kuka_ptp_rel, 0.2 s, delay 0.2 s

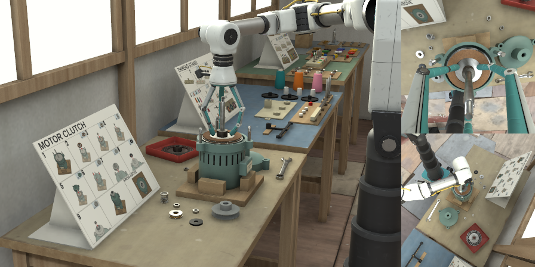R joints 77 52 -85 103 -100 86 2, 480 -194 193, 0 1 -100, -66 -75 0, 51, tips 0 -32 199, 27 16 199, -28 16 199. Torso joints 406. Base. Camera 59 1417 696, 28 -91 -29, -96 -29 1

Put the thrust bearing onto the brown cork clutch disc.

PTP_REL {A1 3.37, A2 0.06, A3 2.19, A4 0.63, A5 3.17, A6 4.30, A7 0.44}
GRIP(47.9)
SET_index({index_x 2.5, index_y 1.1, index_z 0.6})
SET_middle({middle_x -1.4, middle_y 1.6, middle_z 0.6})
